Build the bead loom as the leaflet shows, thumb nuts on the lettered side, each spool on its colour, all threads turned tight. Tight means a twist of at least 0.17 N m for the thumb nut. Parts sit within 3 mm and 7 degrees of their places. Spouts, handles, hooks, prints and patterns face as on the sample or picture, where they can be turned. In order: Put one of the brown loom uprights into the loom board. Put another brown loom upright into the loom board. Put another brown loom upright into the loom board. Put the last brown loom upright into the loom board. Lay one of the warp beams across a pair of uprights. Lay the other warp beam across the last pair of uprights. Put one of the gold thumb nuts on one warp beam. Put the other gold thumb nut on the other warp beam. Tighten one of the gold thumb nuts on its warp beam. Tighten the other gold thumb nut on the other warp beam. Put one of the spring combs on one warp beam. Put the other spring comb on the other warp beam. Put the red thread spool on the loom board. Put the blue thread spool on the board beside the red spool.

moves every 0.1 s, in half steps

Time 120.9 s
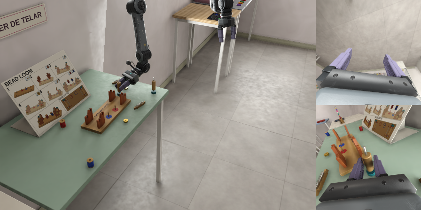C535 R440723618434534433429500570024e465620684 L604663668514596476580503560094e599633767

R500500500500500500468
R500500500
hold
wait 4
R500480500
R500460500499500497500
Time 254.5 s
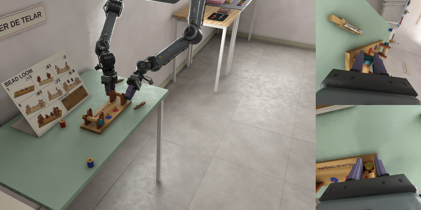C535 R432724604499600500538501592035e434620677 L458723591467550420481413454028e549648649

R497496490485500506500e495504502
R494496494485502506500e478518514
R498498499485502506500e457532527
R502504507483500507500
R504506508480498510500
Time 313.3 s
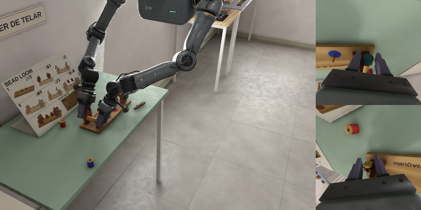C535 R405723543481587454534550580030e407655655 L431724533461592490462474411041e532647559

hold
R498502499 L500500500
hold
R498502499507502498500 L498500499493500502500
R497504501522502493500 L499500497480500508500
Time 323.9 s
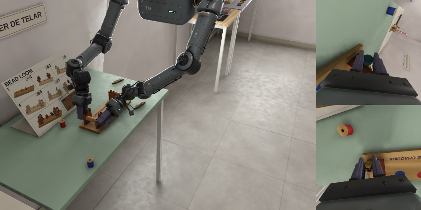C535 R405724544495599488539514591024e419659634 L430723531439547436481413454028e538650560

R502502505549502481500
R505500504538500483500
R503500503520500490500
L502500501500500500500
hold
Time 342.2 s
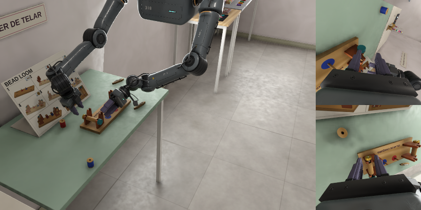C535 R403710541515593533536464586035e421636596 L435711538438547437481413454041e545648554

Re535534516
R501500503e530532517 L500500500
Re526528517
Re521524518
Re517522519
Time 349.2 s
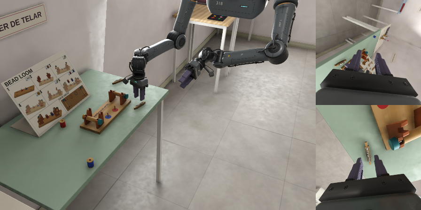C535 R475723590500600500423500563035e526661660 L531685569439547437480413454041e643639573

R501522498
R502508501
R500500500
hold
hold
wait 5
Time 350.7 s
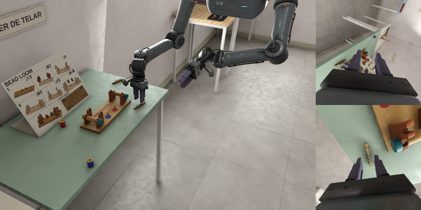C535 R475725590500600500423500563035e525661661 L531685569439547437480413454041e643639573

R501524503500502500500
R501536503
R500540500
R500534500
R500526500500502500500
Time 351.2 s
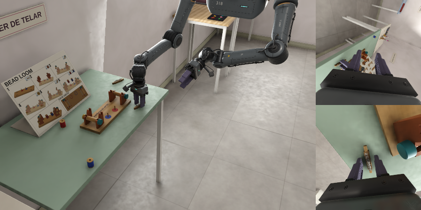C535 R475734590500600500423500564035e521660662 L531685569439547437480413454041e643639573

R501514498
hold
hold
R499500502500500500465
hold
R500500500
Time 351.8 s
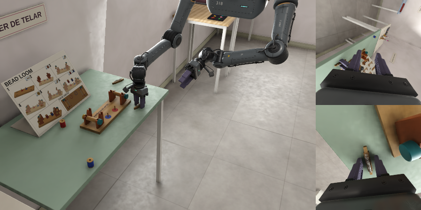C535 R475735590500600500424500565035e520660662 L531685569439547437480413454041e643639573

hold
hold
hold
hold
hold
R500480500
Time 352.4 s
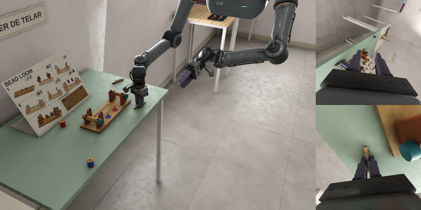C535 R475735590500600500424500565013e520660662 L531685569439547437480413454041e643639573

R498456499500502500500
R487434500500514500500
R476420502500526500500
R463418502500538500500
R456424504501546498500
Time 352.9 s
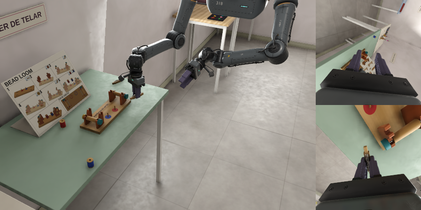C535 R470717590500600500437500578013e525660658 L531685569439547437480413454041e643639573

R454432503501550498500
R453438503502552501500
R454450503502550501500
R452458504500550500500
R452472504500550500500
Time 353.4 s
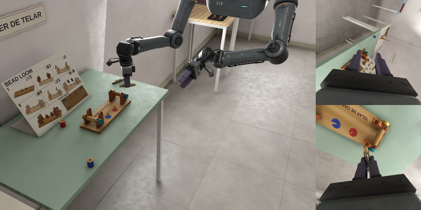C535 R457701591501600500481500598013e521656652 L531685569439547437480413454041e643639573

R454484503502550501500
R454492503502550501500
R454502503499548502500
R456522504499546502500
R463542502500540500500
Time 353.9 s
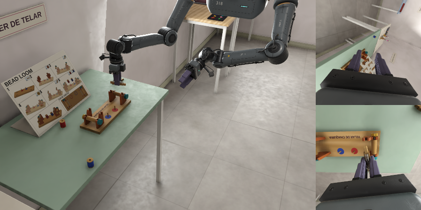C535 R444701592500600500528500596013e511652651 L531685569439547437480413454041e643639573

R479548499500524500500
R492542499
R500526500499502502500
R500510500
hold
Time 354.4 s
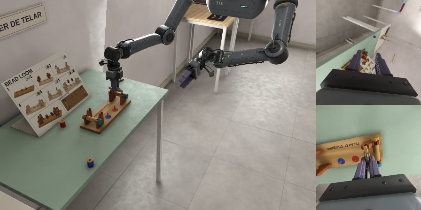C535 R442710592500600500539500592013e509651652 L531685569439547437480413454041e643639573

hold
hold
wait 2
R500502500498498493500
R500504500494498487500
R499504497493498485500
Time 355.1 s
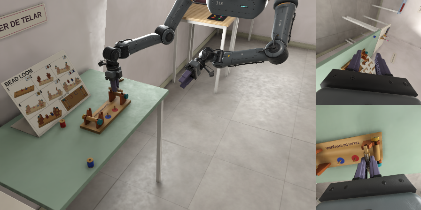C535 R441711592505600498538500593013e508650650 L531685569439547437480413454041e643639573

R501506498494498485500
R501506498496500492500
R500506500
R502508501
R500506500
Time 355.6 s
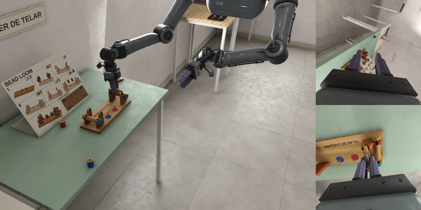C535 R442712592511599495537500593013e507648648 L531685569439547437480413454041e643639573

R497504501
R495502502
R496502501
R497502501501500503500
R497504501504500508500
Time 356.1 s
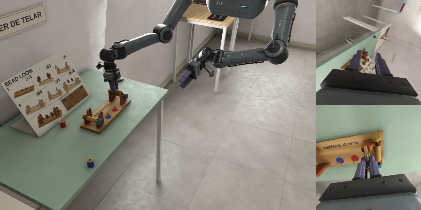C535 R441713592511599495537500593013e506647649 L531685569439547437480413454041e643639573

R497506501505500510500
R498506499504500512500
R500506500504500514500
R500504500503500510500
hold
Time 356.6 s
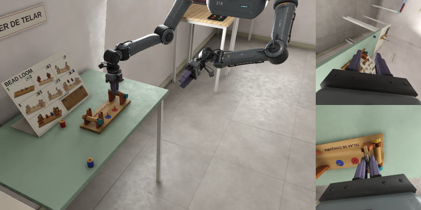C535 R441715592500600499537500593013e507650652 L531685569439547437480413454041e643639573

hold
hold
R503508499
R503514499500500500512
hold
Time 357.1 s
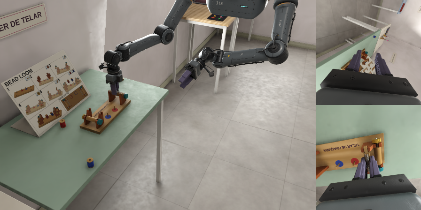C535 R441716592500600499537500593013e507650652 L531685569439547437480413454041e643639573

R500502500
hold
hold
hold
R500480500
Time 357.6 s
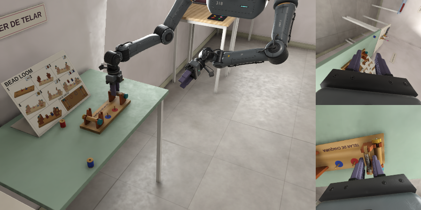C535 R441716592500600500537500593025e507650652 L531685569439547437480413454041e643639573

R499460502500502500509
R498448512500508500500
R495448526501516498500
R488474547501532498500
R485502562503544499500
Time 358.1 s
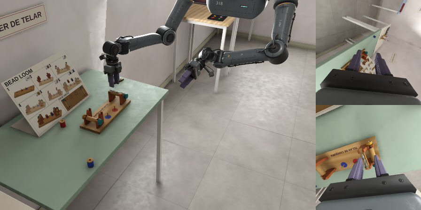C535 R439706600501600500554500584034e510652654 L531685569439547437480413454041e643639573

R485518573503550497500
R484518571501550498500
R484514571501550498500
R488514572501550498500
R487514574503550499500
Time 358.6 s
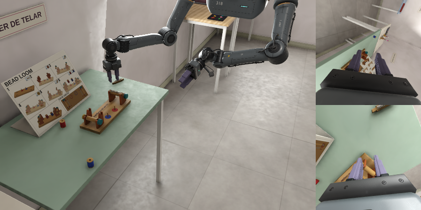C535 R435710620503600499587498549034e513657662 L531685569439547437480413454041e643639573

R489512574502548501500
R491510575502548501500
R493510576502550501500
R495506576502550501500
R495506576501550503500
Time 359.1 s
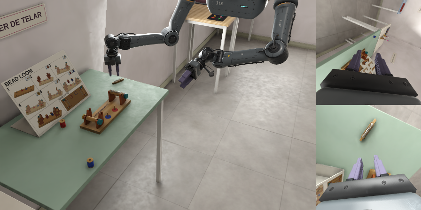C535 R432712641502600499600498503034e516660671 L531685569439547437480413454041e643639573

R497506577501550503500
R497510577502548501500
R495528568502542501500
R496544556501534503500
R502552532500520500500e501500498
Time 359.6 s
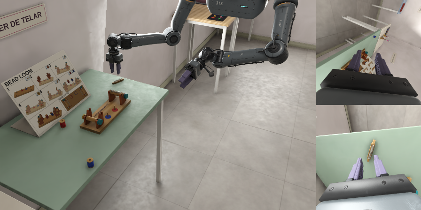C535 R432720659500600500594499465034e519662677 L531685569439547437480413454041e643639573

R501546509500508500500
R499524497
hold
hold
hold
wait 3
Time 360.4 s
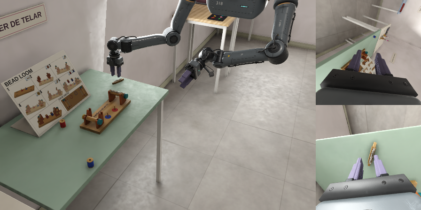C535 R432725659500600500593500463034e519662676 L531685569439547437480413454041e643639573

R501498498500512500500
R503494497500526500500
R508494494500536500500
R511498493500544500500
R509504493500540500500
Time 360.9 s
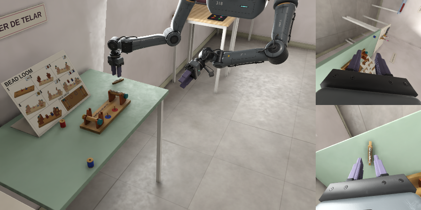C535 R433724658500600500580500440034e520662676 L531685569439547437480413454041e643639573

R506508494500530500500
R503506497500516500500
hold
hold
hold
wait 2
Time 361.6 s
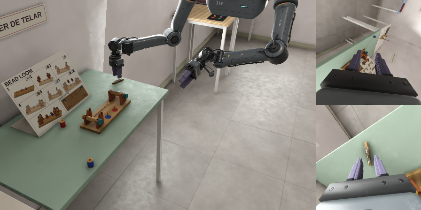C535 R434725658500600500571500430034e520662675 L531685569439547437480413454041e643639573

hold
R501520503
R503542503502502501500
R504548501
R502542501
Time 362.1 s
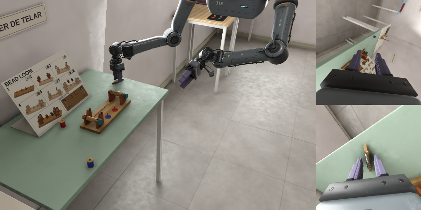C535 R434733658500600500570500429034e520662672 L531685569439547437480413454041e643639573

R500524500500500500500
hold
hold
R499500502500500500466
hold
hold
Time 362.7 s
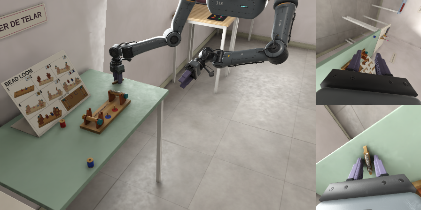C535 R434735658500600500570500429034e520662671 L531685569439547437480413454041e643639573

hold
hold
hold
hold
hold
R500480500
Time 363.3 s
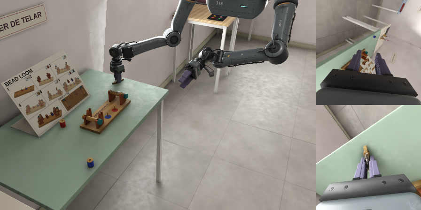C535 R434735658500600500570500429013e520662671 L531685569439547437480413454041e643639573

R499458496500498500500
R504442472498486499500
R509438444499472497500
R515448420497462497500
R518458407496454499500
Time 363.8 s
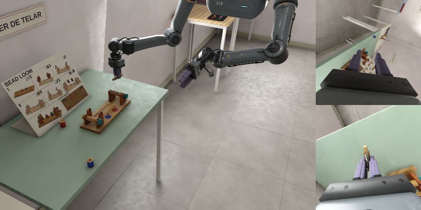C535 R437720644501600499585498447013e520662674 L531685569439547437480413454041e643639573

R520464399494450498500
R518464398495450496500
R518464400497452497500
R519468403496452499500
R522472406496450499500
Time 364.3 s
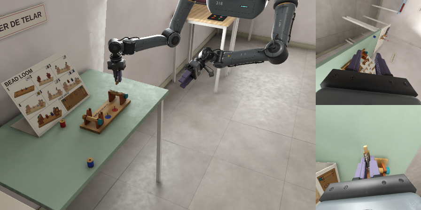C535 R442711620504600497599496488013e518660665 L531685569439547437480413454041e643639573

R523474409496450499500
R522476412497450501500
R523478415497450501500
R524480417497452501500
R524482417499452502500
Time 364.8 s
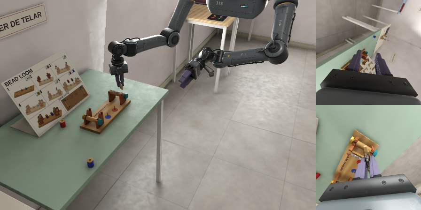C535 R449704593505600498592497539013e516655654 L531685569439547437480413454041e643639573

R526484420499450502500
R527486423499450502500
R528490425499450504500
R528490425501450504500
R527492427501452504500
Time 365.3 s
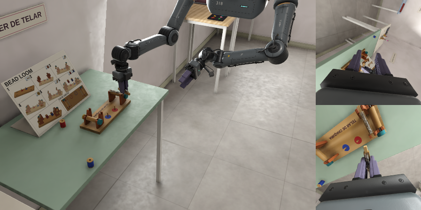C535 R457701572502600500563499578013e514648642 L531685569439547437480413454041e643639573

R525492428499454504500
R522494442499460502500
R516494459499470502500
R510498478499484502500
hold
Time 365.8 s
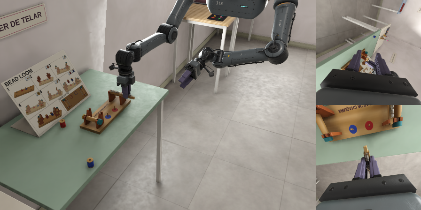C535 R462700560500600500539500592013e512642635 L531685569439547437480413454041e643639573

R500500500
hold
B501499500
B506494500
B515484500
B525474500
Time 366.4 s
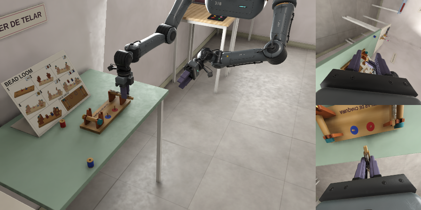C535 R460700559500600500539500592013e508642633 L530685568439548437480413454041e639639571

B533466500
B538461500
B539459500
B536461500
B531467500
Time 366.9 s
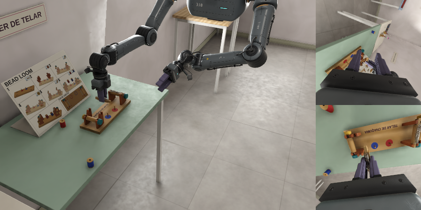C535 R430700549500600500539500592013e481642623 L500684558438547437480413454041e612639562

B523475500
B514486500
hold
hold
hold
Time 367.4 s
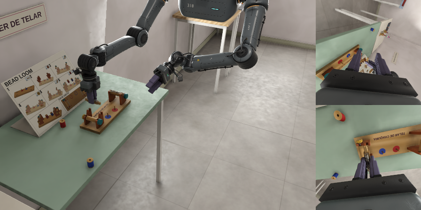C535 R421700545500600500539500592013e472642620 L491685554439547437480413454041e603639558

hold
hold
hold
R500520500
R500540500
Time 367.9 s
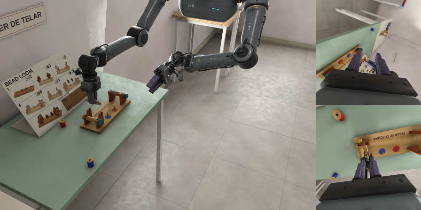C535 R421700545500600500539500592013e472641620 L491685554439547437480413454041e603639558

R501548503
R501542503
R500526500
hold
hold
